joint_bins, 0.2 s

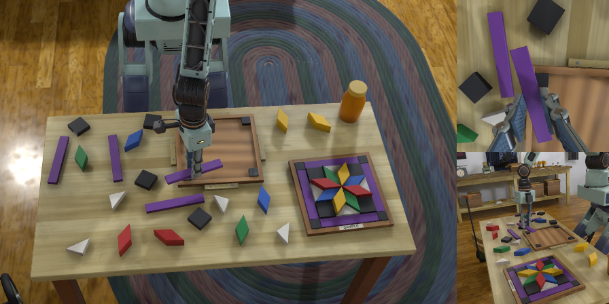R joints -20 38 -20 112 24 30 56, 502 35 78, 6 0 -100, -95 -31 -6, 24. Torso joints 303. Base. Camera 1348 -12 1334, -57 9 -81, 10 99 4

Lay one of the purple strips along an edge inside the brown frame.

105 130 123 132 137 123 163 34 128 128 128 128
